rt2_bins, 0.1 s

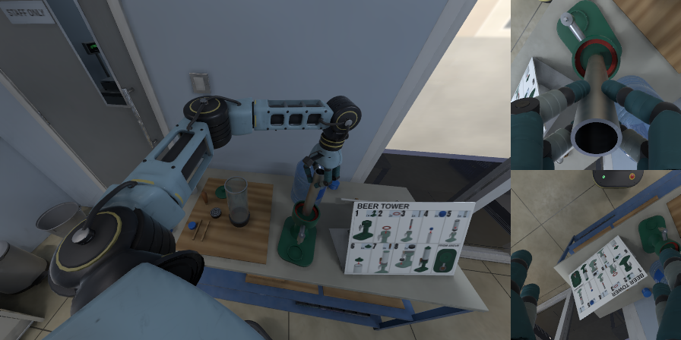R 364 -192 653, 0 0 -100, 0 100 0, 112, tips 19 -66 131, 19 66 131, -19 66 131, -19 -66 131. L 535 158 355, 0 0 -100, 27 96 0, 9, tips 19 12 129, 19 -13 129, -19 -10 129, -19 11 129. Base. Head 41 42. Camera 116 55 749, 55 49 -68, 66 -75 0

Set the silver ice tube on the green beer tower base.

0 128 128 128 128 128 128 0 128 128 128 128 128 128 128 128 128 128 128 128 128 128 128 129 127 84 255 128 128 128 128 128 128 128 128 128 128 128 128 128 128 128 128 128
